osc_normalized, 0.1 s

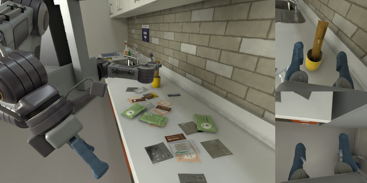R 344 -318 313, 48 10 -87, 74 -58 34, 72. L 262 673 219, -6 97 -22, 100 6 -1, 72. Base. Camera 488 -474 531, -29 86 -42, 95 30 -4

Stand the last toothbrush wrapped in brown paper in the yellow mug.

[0.000, 0.000, 0.000, 0.000, 0.000, 0.000, -1.00, 0.003, -0.040, 0.029, 0.000, 0.000, 0.000, -1.00, 0.000, 0.000, 0.000]
